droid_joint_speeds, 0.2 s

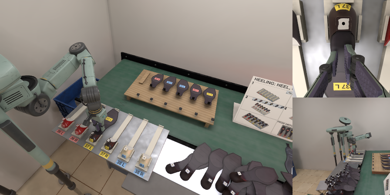R joints -14 102 79 142 -106 -87 -137, 375 -249 72, 0 0 -100, -14 99 0, 12. Torso joints 599. Base. Camera 100 -699 783, 60 37 -70, 55 -83 3

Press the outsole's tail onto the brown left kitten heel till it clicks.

[0.00, -0.01, 0.04, 0.01, 0.04, 0.01, 0.00, 0.90, -0.002, 0.000, 0.002, 0.00]
